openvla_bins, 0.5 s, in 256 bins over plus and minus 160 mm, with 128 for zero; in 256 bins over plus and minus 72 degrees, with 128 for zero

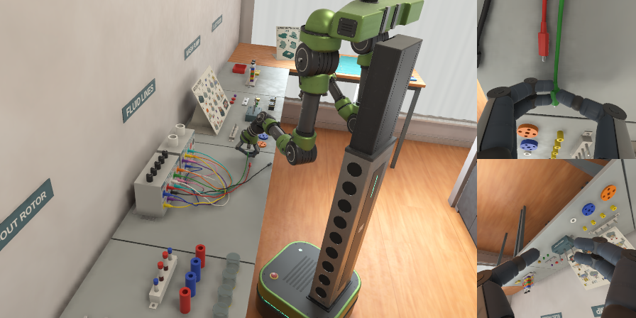R 369 -329 2095, -45 59 67, -75 16 -64, 47, tips 0 -33 130, 12 32 131, -12 31 130. L 45 -18 1961, -7 77 63, -99 -13 6, 2, tips 0 8 125, 12 -11 130, -12 -12 130. Base. Camera 1895, 7 -85 -53

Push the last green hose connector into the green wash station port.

128 128 128 128 128 128 96 128 128 128 128 128 128 128 128 128 63 119 107 131 80 96 0 128 128 128 128 128 128 128 128 128 128 128 128
